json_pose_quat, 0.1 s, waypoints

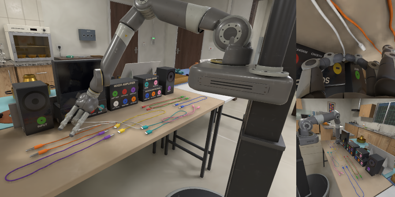R 700 228 25, 40 30 -86, -47 88 9, 4, tips 0 -19 157, 30 113 167, 0 8 162, -30 102 174. Base. Camera -7 718 437, 47 -82 -32, -86 -51 4
{"arm": {"position": [0.700, 0.228, 0.025], "rotation": [0.239, -0.225, 0.939, 0.105], "gripper": 0.004, "thumb": [0.000, -0.019, 0.157], "index": [0.030, 0.113, 0.167], "middle": [0.000, 0.008, 0.162], "ring": [-0.030, 0.102, 0.174]}, "base": [0.000, 0.000, 0.000]}

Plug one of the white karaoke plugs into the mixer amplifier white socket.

{"arm": {"position": [0.700, 0.227, 0.055], "rotation": [0.240, -0.226, 0.939, 0.103], "gripper": 0.000, "thumb": [0.000, -0.008, 0.151], "index": [0.030, 0.102, 0.174], "middle": [0.000, -0.014, 0.146], "ring": [-0.030, 0.095, 0.177]}}
